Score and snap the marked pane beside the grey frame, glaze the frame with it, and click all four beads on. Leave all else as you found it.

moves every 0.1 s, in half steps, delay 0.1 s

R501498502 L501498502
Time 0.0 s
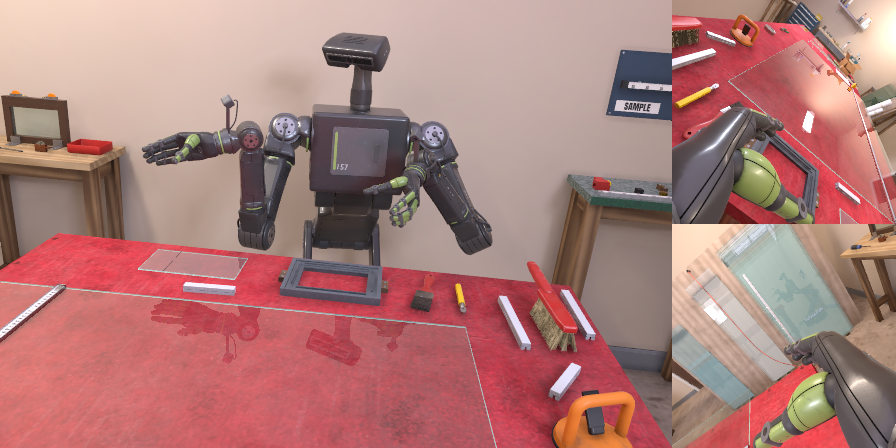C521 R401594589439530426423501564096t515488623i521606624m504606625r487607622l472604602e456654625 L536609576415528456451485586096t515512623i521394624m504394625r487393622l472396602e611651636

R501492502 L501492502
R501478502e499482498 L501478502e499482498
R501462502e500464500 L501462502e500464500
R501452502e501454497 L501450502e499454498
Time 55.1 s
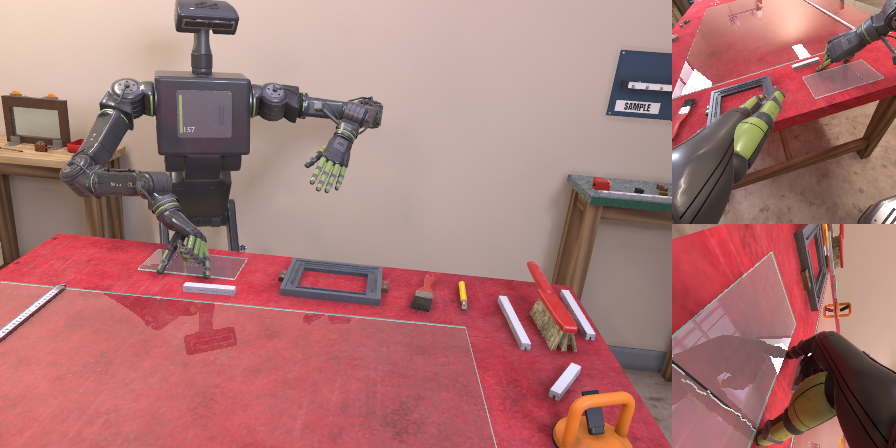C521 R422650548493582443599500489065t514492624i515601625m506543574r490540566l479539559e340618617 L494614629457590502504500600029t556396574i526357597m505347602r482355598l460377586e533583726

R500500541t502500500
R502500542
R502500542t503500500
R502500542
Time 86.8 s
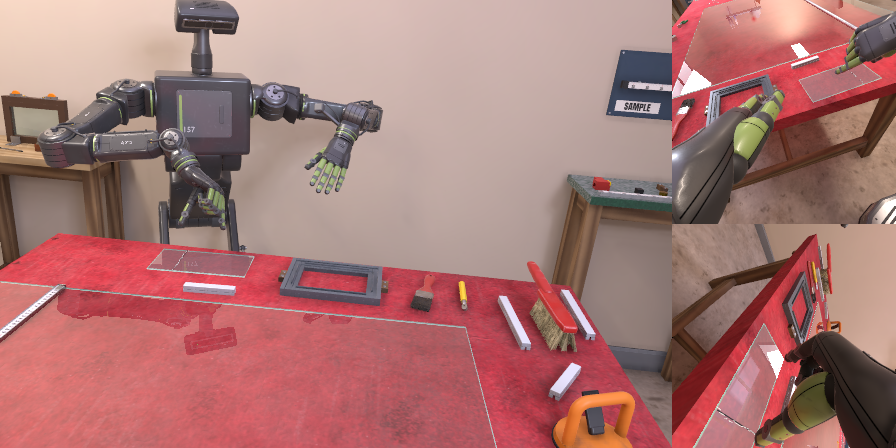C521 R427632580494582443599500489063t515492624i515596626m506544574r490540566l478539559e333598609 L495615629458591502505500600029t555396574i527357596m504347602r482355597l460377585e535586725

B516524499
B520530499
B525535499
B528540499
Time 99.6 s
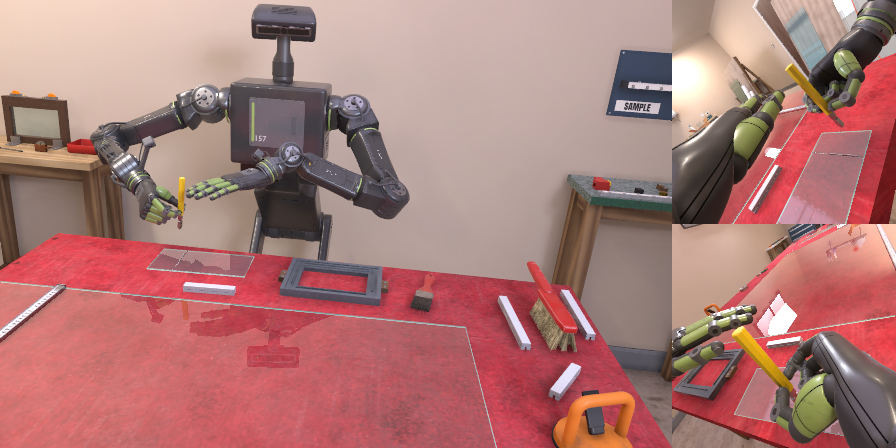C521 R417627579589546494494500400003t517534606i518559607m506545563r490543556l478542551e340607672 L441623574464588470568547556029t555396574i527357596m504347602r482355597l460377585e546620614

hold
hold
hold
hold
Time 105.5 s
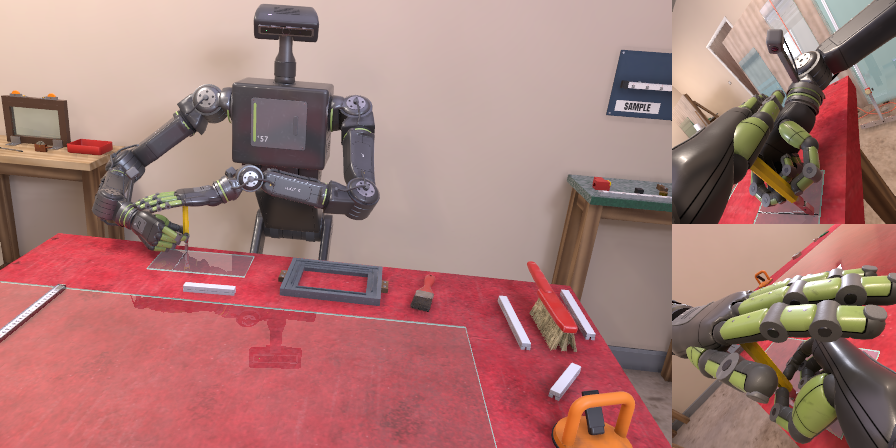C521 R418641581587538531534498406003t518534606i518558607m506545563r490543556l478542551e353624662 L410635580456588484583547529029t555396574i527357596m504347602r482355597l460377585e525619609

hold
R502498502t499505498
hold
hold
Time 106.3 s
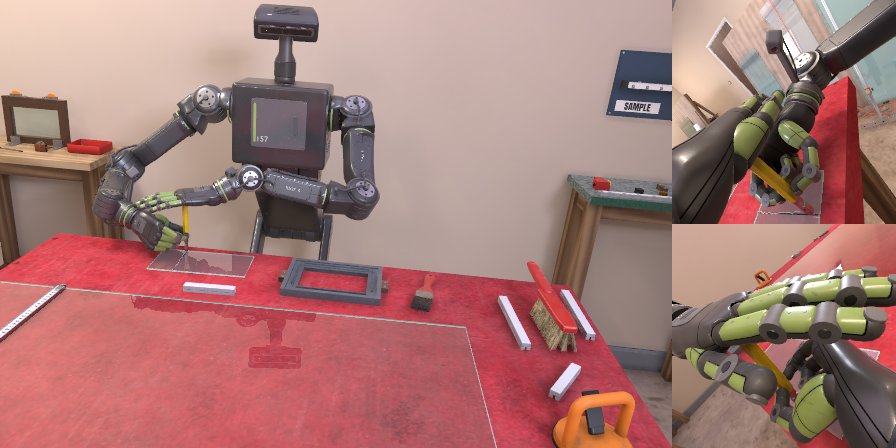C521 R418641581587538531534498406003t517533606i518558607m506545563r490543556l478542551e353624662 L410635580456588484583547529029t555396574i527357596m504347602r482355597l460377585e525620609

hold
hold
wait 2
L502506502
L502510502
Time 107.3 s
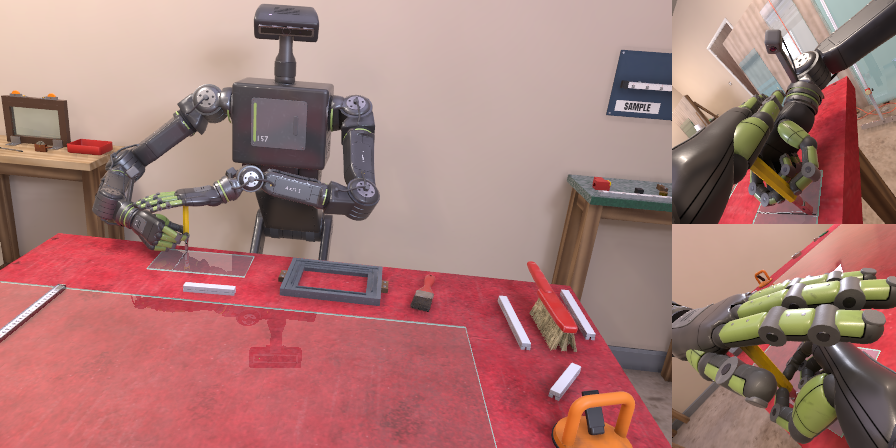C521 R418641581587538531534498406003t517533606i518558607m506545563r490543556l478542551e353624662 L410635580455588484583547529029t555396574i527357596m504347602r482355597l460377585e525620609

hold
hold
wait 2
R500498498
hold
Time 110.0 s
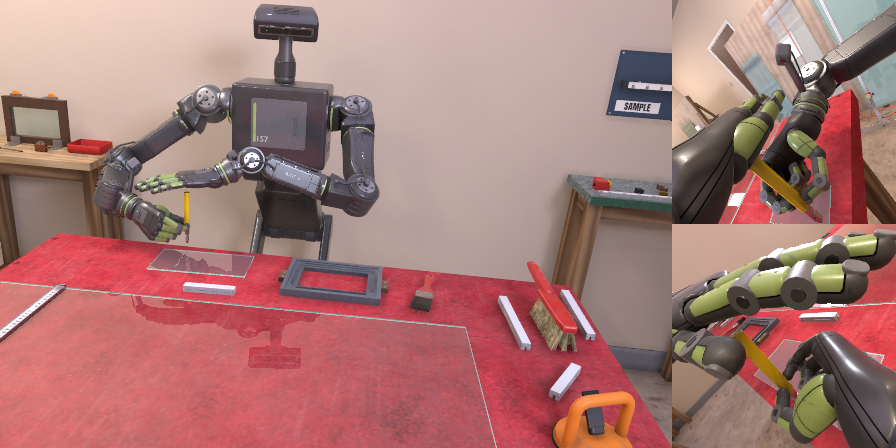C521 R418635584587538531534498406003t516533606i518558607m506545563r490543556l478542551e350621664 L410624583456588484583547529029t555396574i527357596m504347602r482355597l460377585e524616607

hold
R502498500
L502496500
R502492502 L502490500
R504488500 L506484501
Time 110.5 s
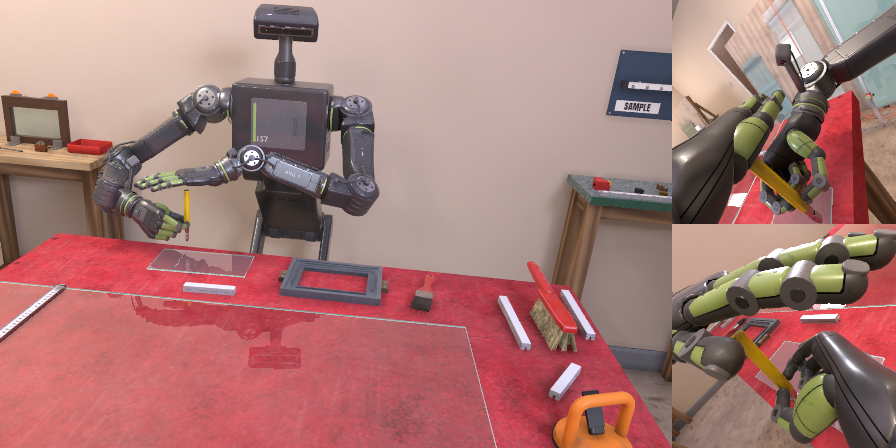C521 R418634584587538531534498406003t516533606i518558607m506545563r490543556l478542551e350621664 L410623583456588485583547529029t555396574i527357596m504347602r482355597l460377585e524616606

R513484491493496507500 L526486503504496500500
R526484483486492515500 L552492501508492499500
R541482472479490524500 L580492500512488499500
R550482465473488529500t501503499 L599492500516484500500
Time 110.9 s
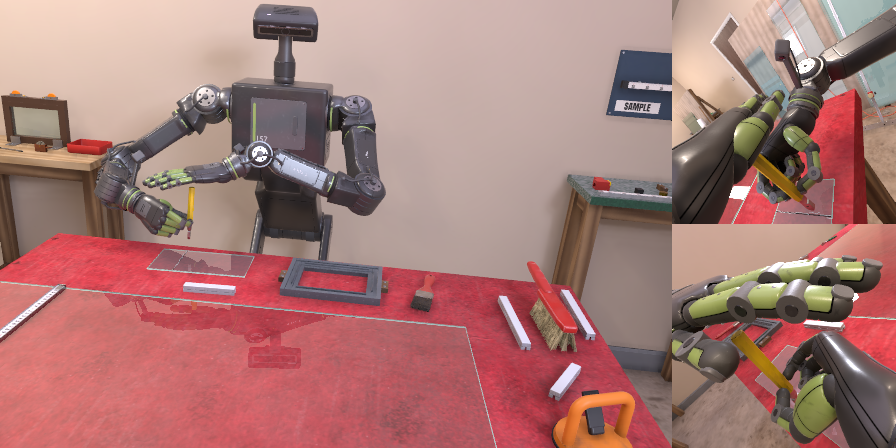C521 R422632581583546532538495408003t516533606i518558607m506545563r490543556l478542551e351620660 L418621583457589486582545535029t555396574i527357596m504347602r482355597l460377585e528615607

R554484461471486531500t501504498i501494497 L607492499516482500500
R554488461471484531500t501505498i501493496 L606492501516484498500e586486523
R554490463471484531500t501506497 L604492501518484498500
R554492465471486531500t502508496i502492495 L605492499518484498500
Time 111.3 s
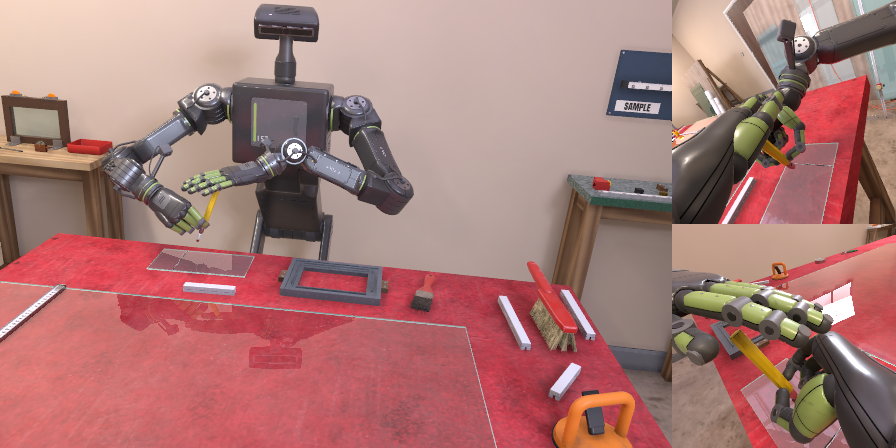C521 R433631570563573527552486416003t517533606i518558607m506545563r490543556l478542551e359616643 L443619582459591493576539552029t555396574i527357596m504347602r482355597l460377585e551614612

R554494465471486531500t502509496i502491495 L604492501518484498500
R554496463471486531500t501510495i502490494 L606492501516482498500
R554498463471486531500 L607494499516482498500
R552500465471486531500t501511495i502489494 L605492499518484498500
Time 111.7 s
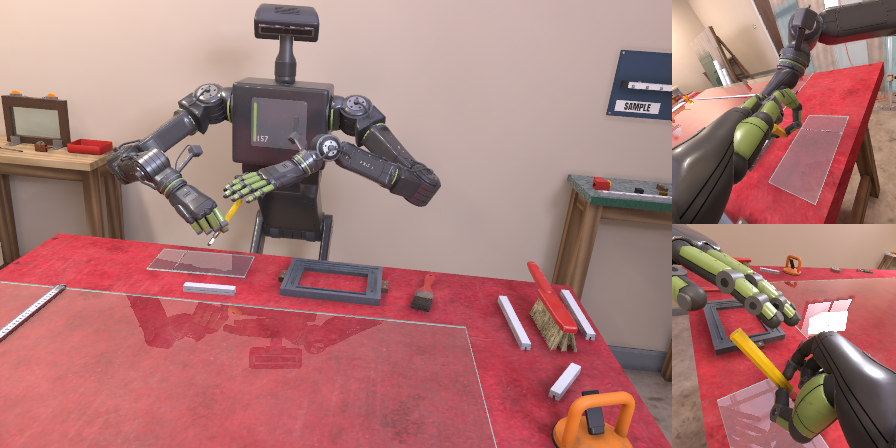C521 R444631561541590516564484425003t517533606i518558607m506545563r490543556l478542551e367612631 L467618581461592499569530566029t555396574i527357596m504347602r482355597l460377585e570609622

R552504467471486531500 L604492501518484498500
R552506467471486531500e549472455 L602492501518484498500
R554508465471486531500 L603492499516484498500
R552510465471486531500 L605492499516482498500
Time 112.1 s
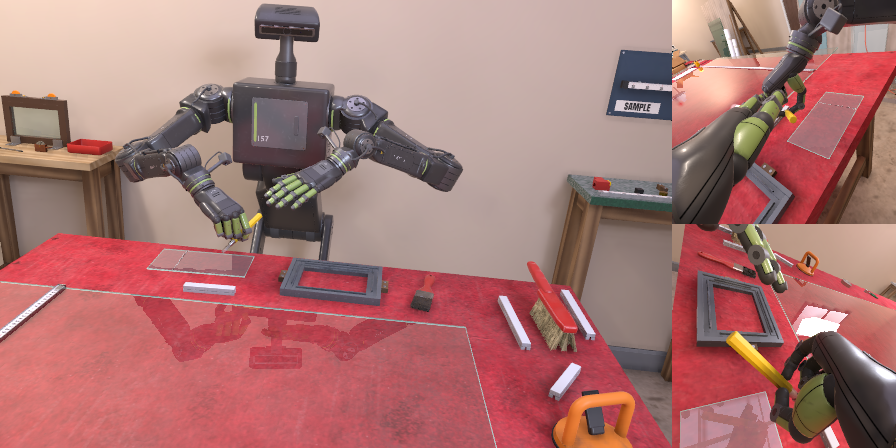C521 R454633552517599499576487436003t517533607i520558607m506545563r490543556l478542551e378606621 L490617580462592507560520577029t555396574i527357596m504347602r482355597l460377585e585601634

R552514467471486531500 L604492501518482498500
R552516467471486529500 L602492501518484498500
R550518467471484529500 L602492501517484496500
R547520469471484529500 L599494498517484496500
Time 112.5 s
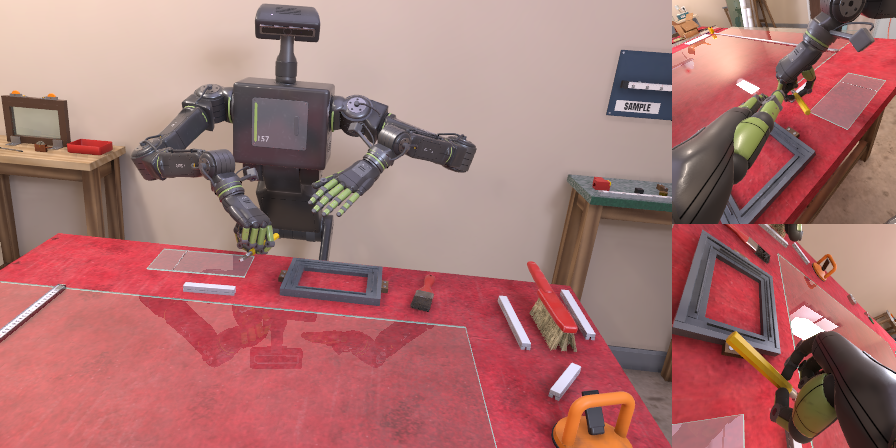C521 R465638543495598480585494447003t517533607i520558607m506545563r490543556l478542551e391603614 L513616580462591513550508586029t555396574i527357596m504347602r482355597l460377585e594591648

R541520474475488526500 L583494499514486497500
R530516481482492518500 L560494500510490499500
R513508491491496509500 L532494503506494499500
Rt501509496i501491495 L508496503
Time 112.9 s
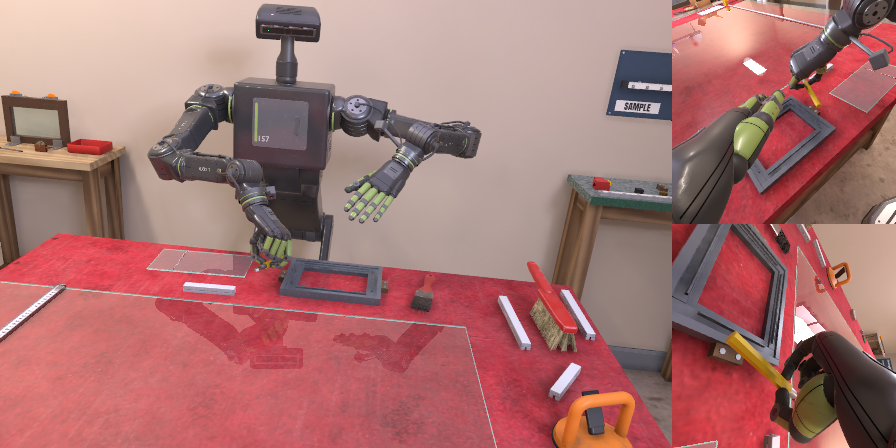C521 R471641538482593467589501454003t517533607i520558607m506545563r490543556l478542551e400601611 L527615579461591518543500590029t555396574i527357596m504347602r482355597l460377585e597585655

Rt501506497i500494496
R498498502t501505498i500495497
hold
hold
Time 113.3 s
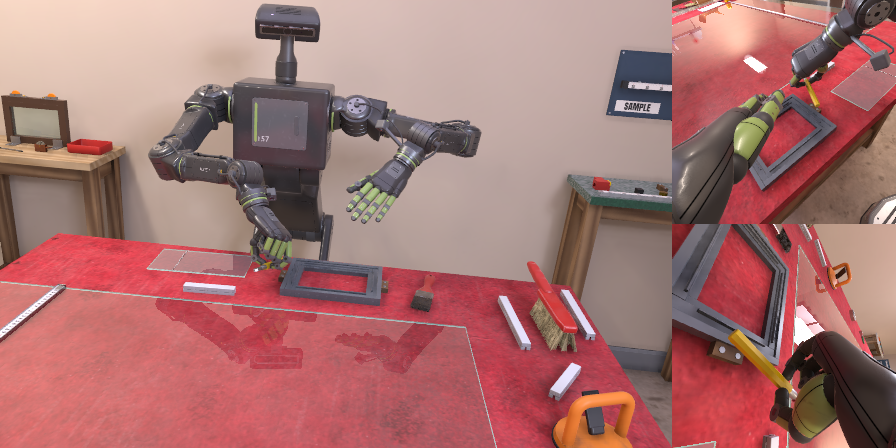C521 R471641538482593467589500454003t518533607i519558607m506545563r490543556l478542551e400601611 L527615579462591518543500590029t555396574i527357596m504347602r482355597l460377585e597585654

hold
R498498504 L496498502
R495498506
L496498502
hold
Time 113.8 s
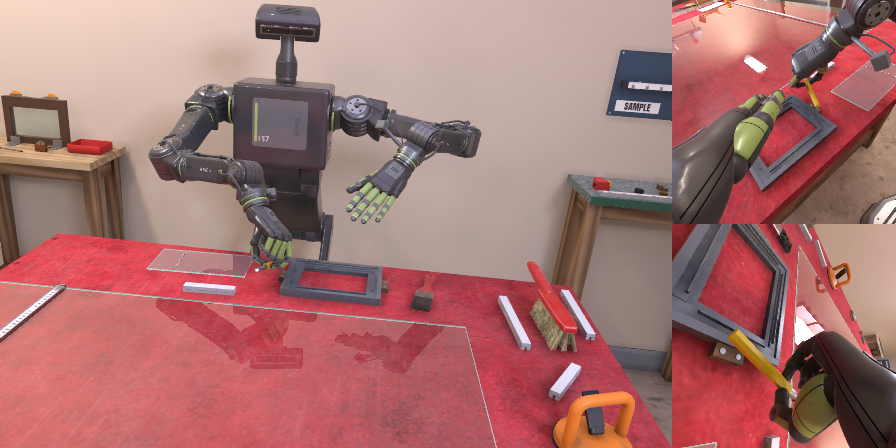C521 R471641538482593467589500453003t518533607i519558607m506545563r490543556l478542551e400602612 L526615579462591518543500590029t555396574i527357596m504347602r482355597l460377585e597585654

R500496502
hold
B501503503
B505511512
B510522525
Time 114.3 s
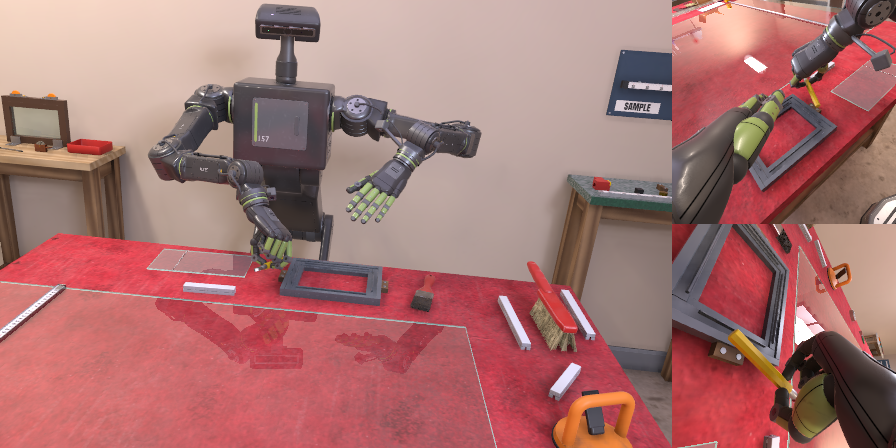C521 R472641538483593467589500454003t518533607i519558607m506545563r490543556l478542551e403602610 L527615579462591518542500591029t555396574i527357596m504347602r483355597l460377585e599585655

B515534538
L508502499500500502500 B518543548
B520550556
B521554560
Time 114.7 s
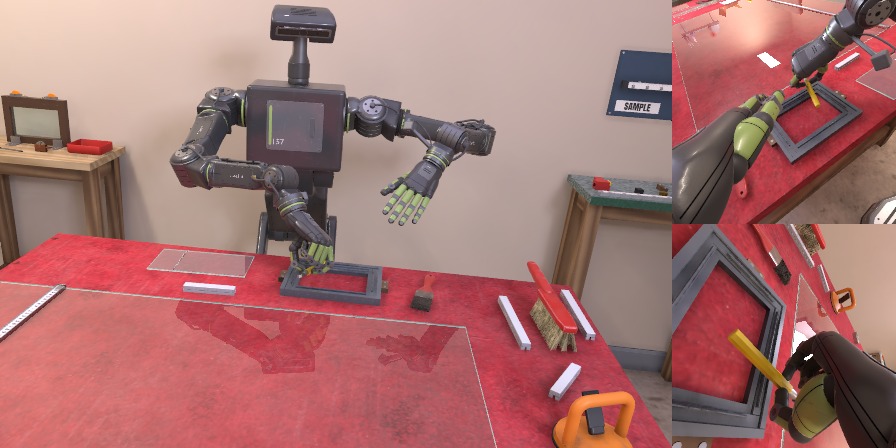C521 R506642531487593465594500465003t518533607i519558607m506545563r490543556l478542551e432602593 L556615579460591513531500595029t555396574i527357596m504347602r482355597l460377585e620585665

B522554560
B521552557
B519547552
B516539544
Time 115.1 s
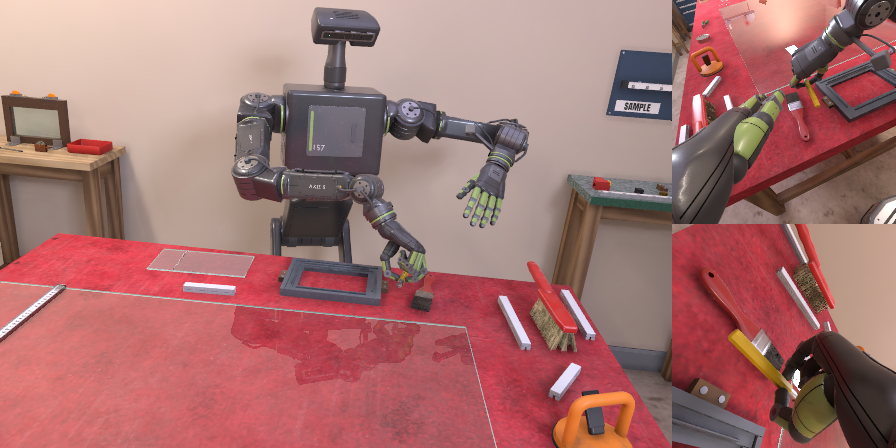C521 R552641530492593463598500481003t518533607i519558607m506545563r490543556l478542551e462601580 L593615585458591506515500599029t555396574i527357596m504347602r482355597l460377585e639585678

B512529534
B507518521
hold
hold
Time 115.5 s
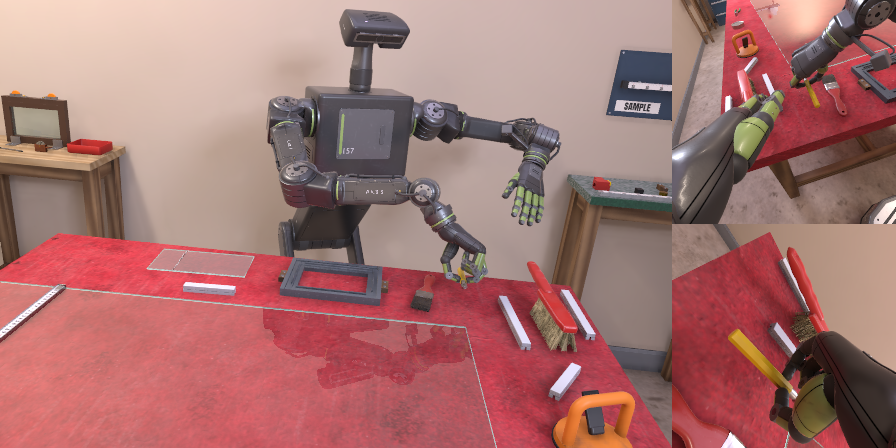C521 R582641533496593463600501491003t518533607i519558607m506545563r490543556l478542551e487602574 L617615593457590502504500600029t555396574i527357596m504347602r482355597l460377585e653585690

hold
hold
hold
hold
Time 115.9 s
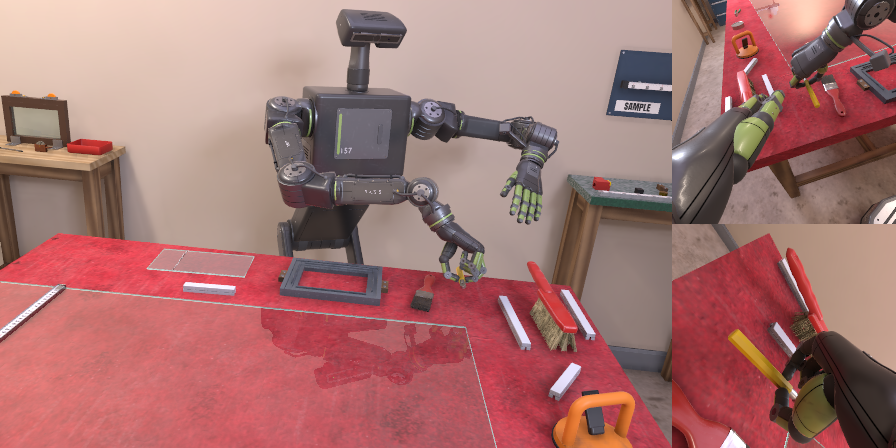C521 R580641533497593463600500491003t518533607i519558607m506545563r490543556l478542551e487602574 L615615592458591502505500600029t555396574i527357596m504347602r482355597l460377585e652585689

hold
hold
R497500501
R500516500510500499500 L497498501
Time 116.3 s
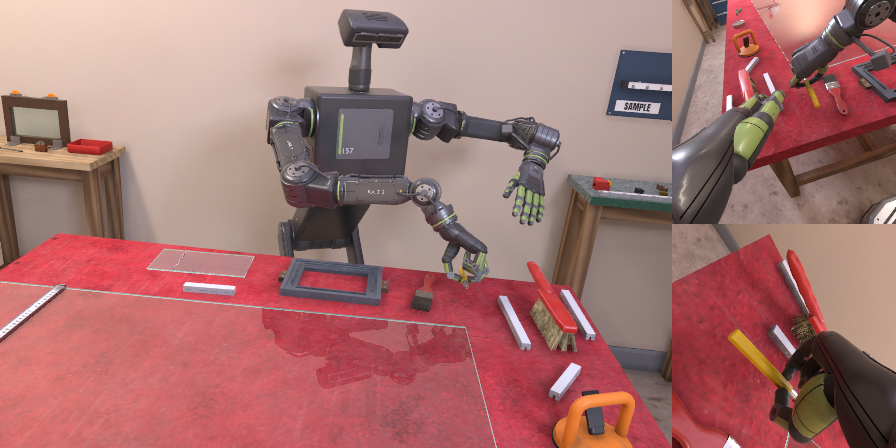C521 R581641533496593463600500491003t518533607i519558607m506545563r490543556l478542551e487602574 L616615593458591502505500600029t555396574i527357596m504347602r482355597l460377585e653585689

R503532499517500498500
R501536498514500499500
R500532500510500499500
R499528502
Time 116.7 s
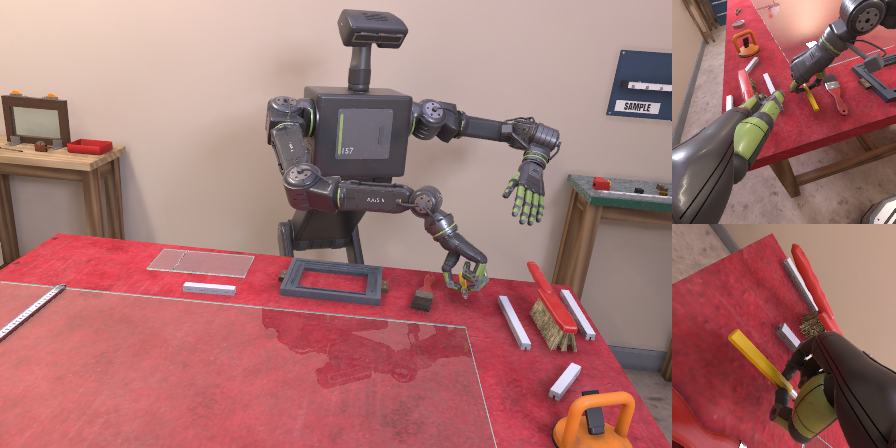C521 R581648533497596472600500491003t518533607i519558607m506545563r490543556l478542551e490604576 L616615592458591502505500600029t555396574i527357596m504347602r482355597l460377585e653585689

R497522501
R497516501
R497512501
hold
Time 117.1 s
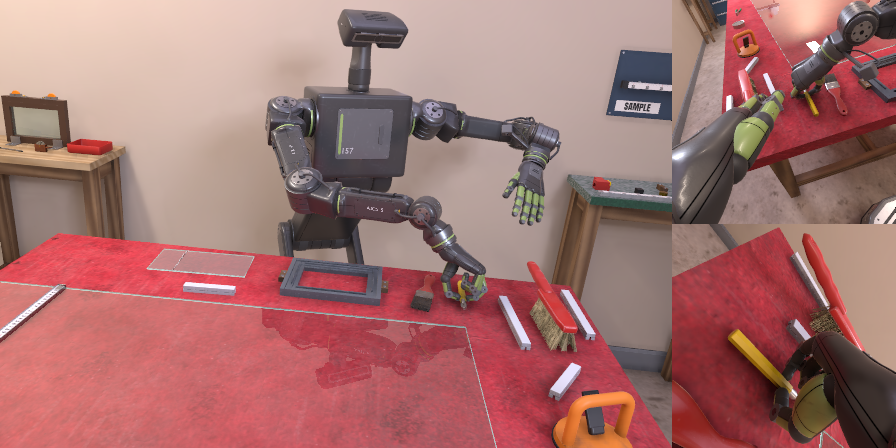C521 R582653533498596473600500491003t518533607i519558607m506545563r490543556l478542551e490606577 L616615592458591502505500600029t555396574i527357596m504347602r482355597l460377585e653585689

Rt500505498
Rt500506497i501493496
Rt500508497i501492496
R497498501t500509496i501491495
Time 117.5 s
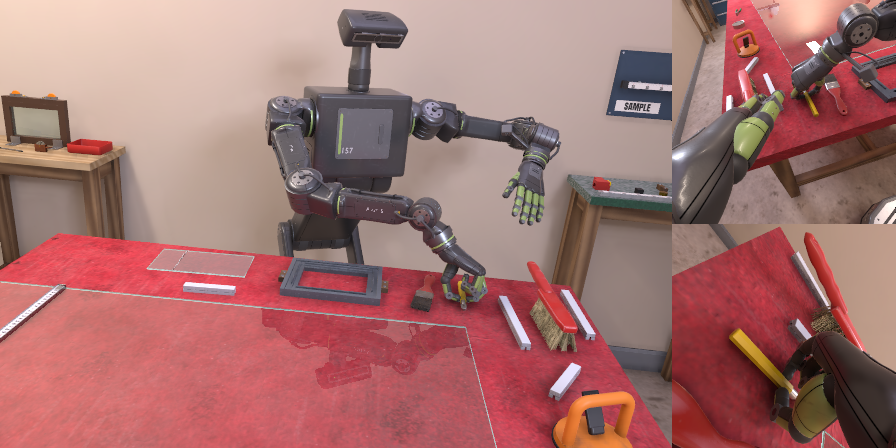C521 R582653533498596473600499491003t517533606i519558607m506545563r490543556l478542551e490606577 L616615593458591502505500600029t555396574i527357596m504347602r482355597l460377585e653585689

Rt501509496
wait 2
Rt501507497i502493496
Rt500503499i500497499
Rt500499500i500501500
Rt500497500i499503500
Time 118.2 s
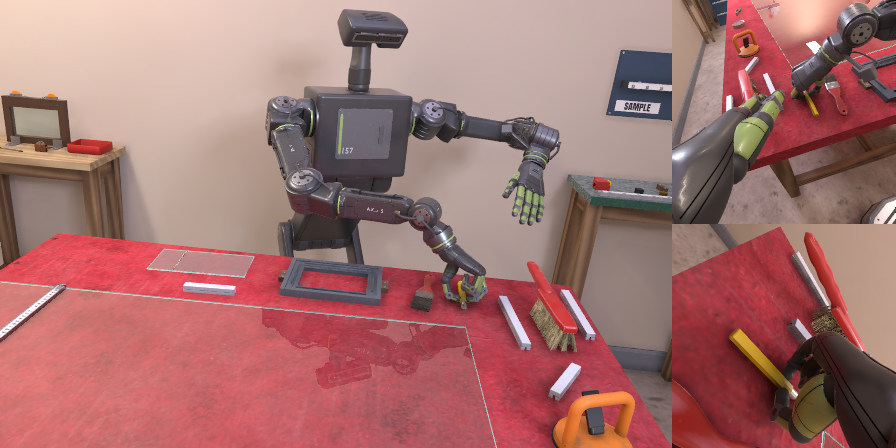C521 R582653533498596473600500491003t517533606i518558607m506545563r490543556l478542551e490606577 L616615593458591502505500600029t555396574i527357596m504347602r482355597l460377585e653585689

Rt500495500i499505500
Rt500492501i499509500m500499504r500499502l500499503
Rt500495500i499507500m500499506r500498506
Rt500498500m500500506r500499505l501498506
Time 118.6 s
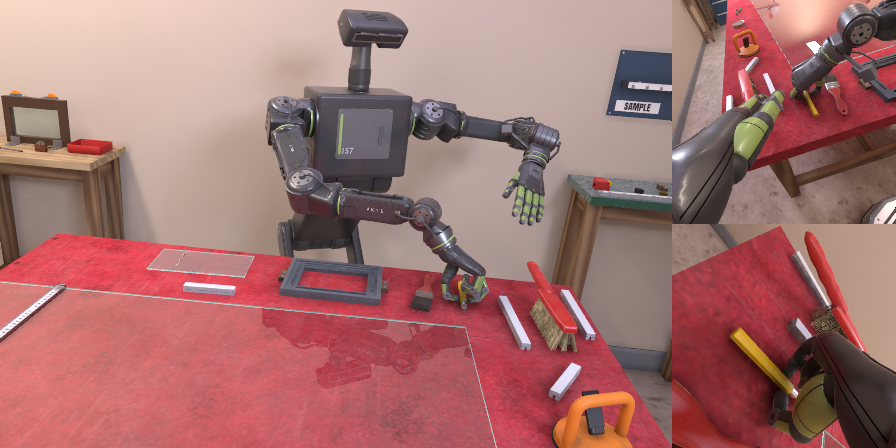C521 R582654533498596473600500491011t517528607i518564607m506545563r490542557l478542551e490606577 L616615592458591502505500600029t555396574i527357596m504347602r482355597l460377585e653585689

Rm500500506l500499504
Rm500500506r500500502l500500503
Rr500500502l500500502
Rr500500502
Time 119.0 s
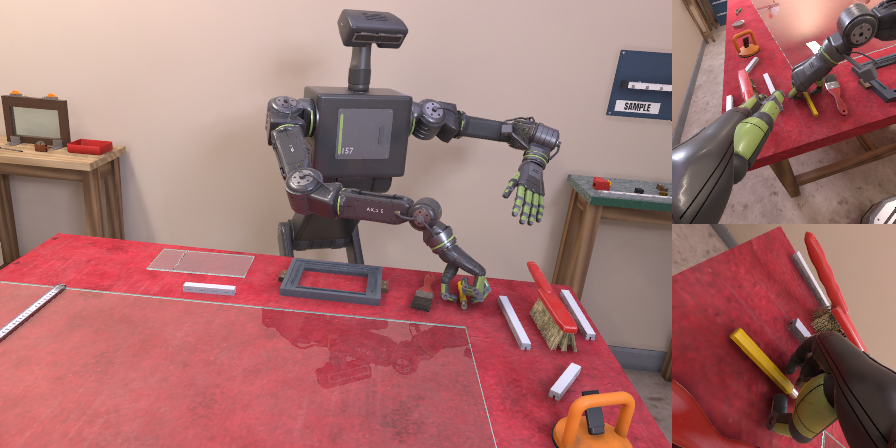C521 R582653533498596473600500491015t517526607i517568607m506544573r490541562l478540557e490606577 L616615592458591502505500600029t555396574i527357596m504347602r482355597l460377585e653585689

R499496502r500500502
R497482501r500500502l501500501
R496462500t499496500i499504500
R485446494497500501500t498486505i498515507r500499501
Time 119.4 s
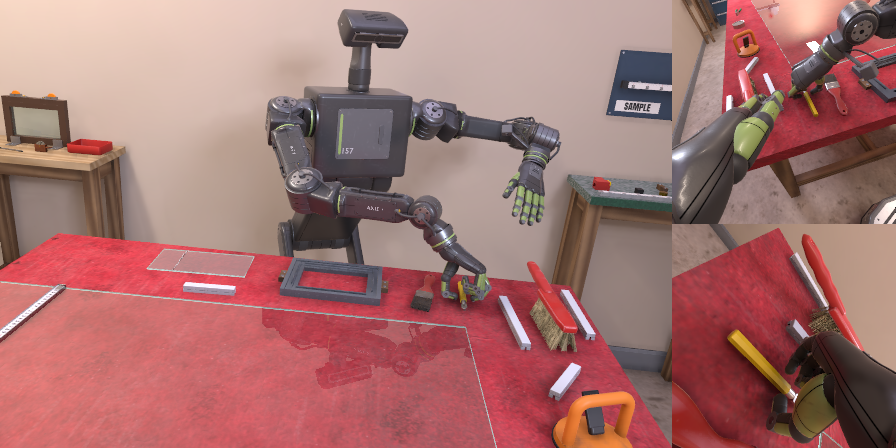C521 R582651533498596473600500491015t517526607i517568607m506544574r490541565l479540559e490606576 L616615592458591502505500600029t555396574i527357596m504347602r482355597l460377585e653585689

R471440486493500501500t499483513i498523517r500499501l500499501
R449454472487500500500t499477516i499525516
R428476461481500501500t500480512
R419490456478500502500t501486505i500508501
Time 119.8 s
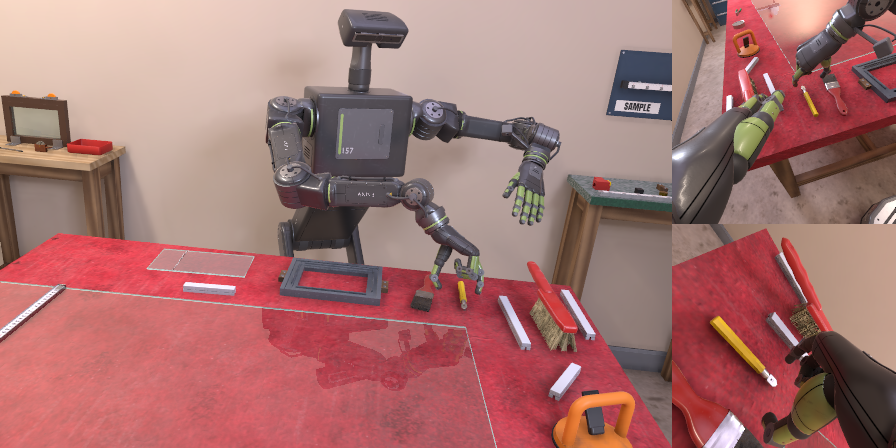C521 R571641527497593464600500491056t516500624i515598625m506544574r490540566l478539560e480602573 L616615593458591502505500600029t555396574i527357596m504347602r482355597l460377585e653585689

R417492455478498502500t499494501i500503500
R418492453478498502500t499497500
R420492454478500502500e433494498
R431492463481500501500
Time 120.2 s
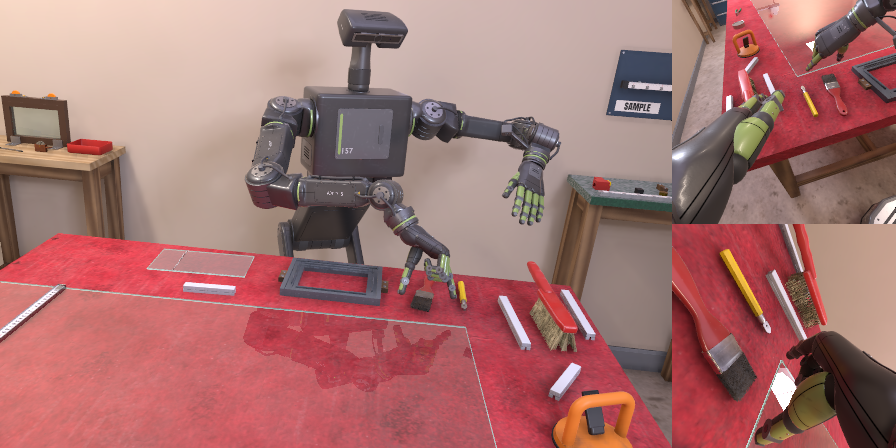C521 R556639518496587451600500492065t515493624i515601625m506544574r490540566l478539560e468603572 L616615592458591502505500600029t555396574i527357596m504347602r482355597l460377585e653585689

R447492471486500501500
R467496485
hold
hold
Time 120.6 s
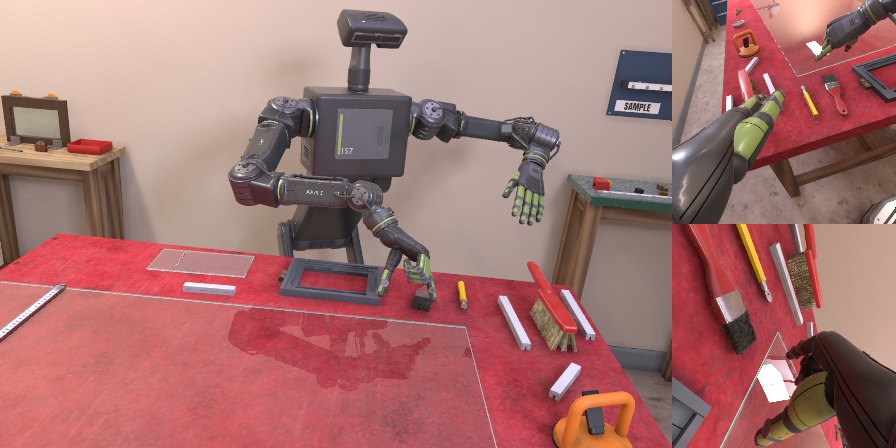C521 R546638513495582443600501492065t515492624i515601625m506544574r490540566l478539560e457602573 L616615592458591502505500600029t555396574i527357596m504347602r482355597l460377585e653585689

hold
hold
B498497500
B494492500
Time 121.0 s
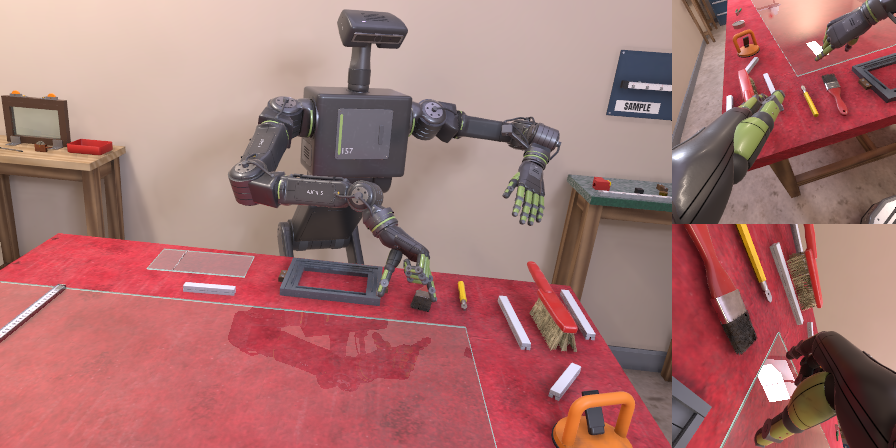C521 R546638513495582444600501492065t515492624i515601625m506544574r490540566l478539560e457602573 L616615593458591502505500600029t555396574i527357596m504347602r482355597l460377585e652585689

R495496502498500499500 B490484500
R492496502 B485477500
B480470501
B476465501
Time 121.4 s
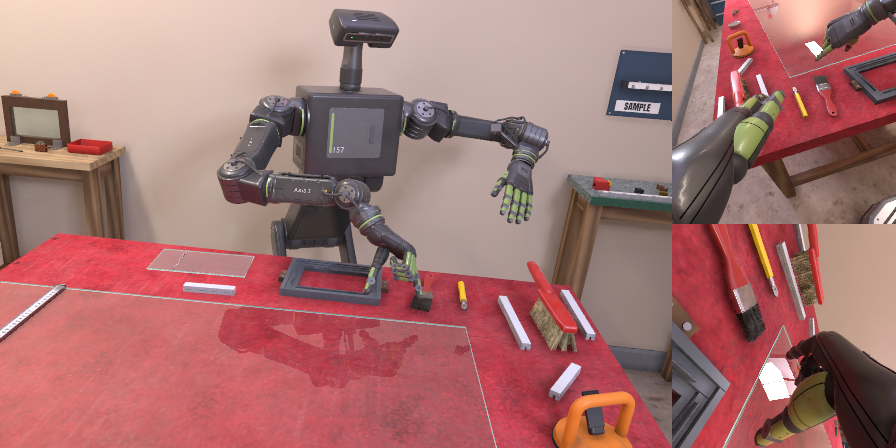C521 R535638516495582443600501492065t515492624i515601625m506544574r490540566l478539560e446602576 L605615596458591502505500600029t555396574i527357596m504347602r482355597l460377585e642585693

B473459500
B470454500
B467450501
B464447501
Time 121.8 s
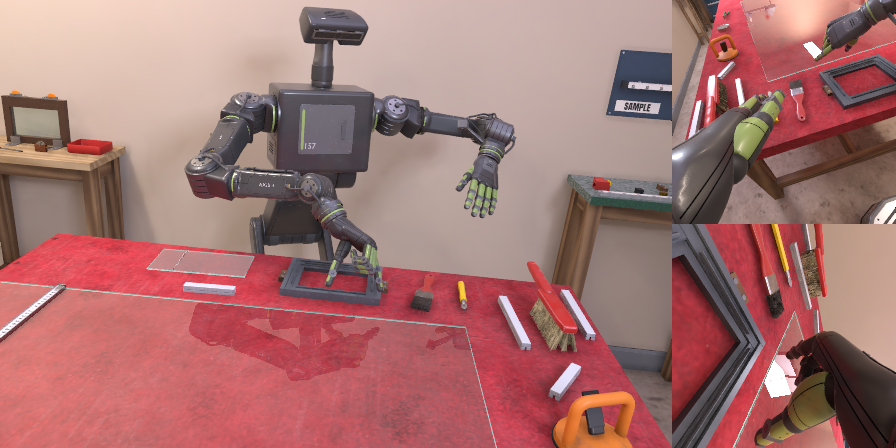C521 R513638523495582443600501492065t515492624i515601625m506544574r490540566l478539560e424602583 L583615603458591502504500600029t555396574i527357596m504347602r482355597l460377585e619585700

B463445500
B462443500
B461442501
B461441501
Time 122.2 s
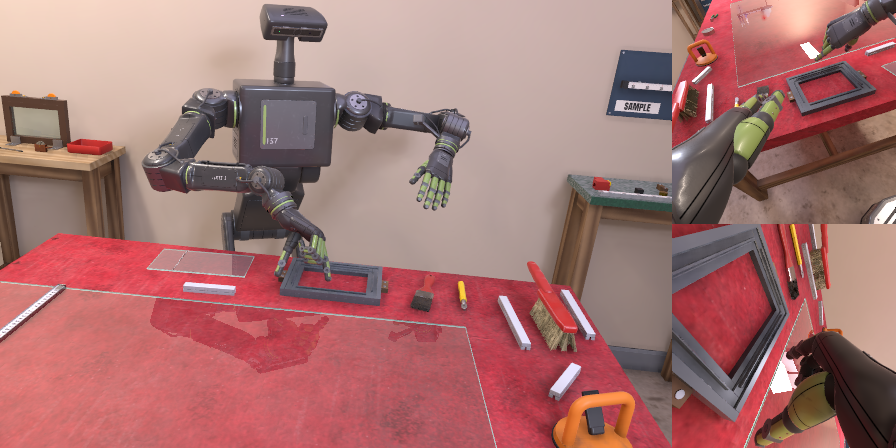C521 R484638531495582443600501492065t515492624i515601625m506544574r490540566l478539560e396602591 L554615611458591502504500600029t555396574i527357596m504347602r482355597l460377585e590585708

B462442501
B463444501
B464447501
B467451500
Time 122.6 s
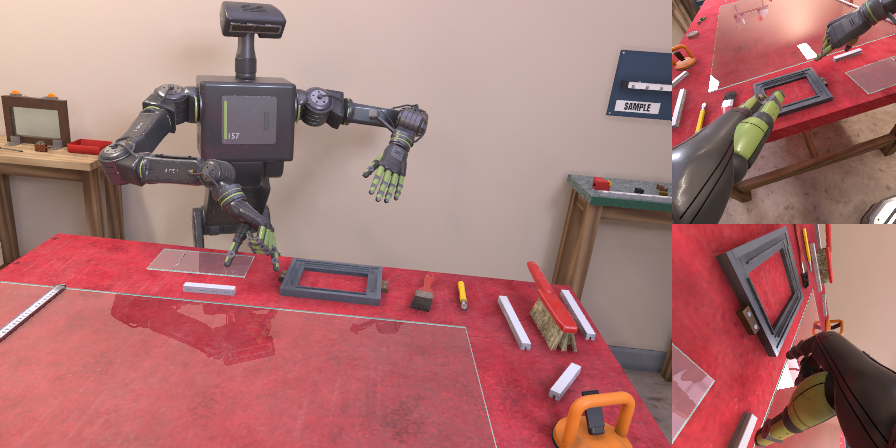C521 R456638540495582443600500492065t515492624i515601625m506544574r490540566l478539560e368602599 L526615620458591501504500600029t555396574i527357596m504347602r482355597l460377585e562585717

B470455500
B473460500
B476465501
B481471501
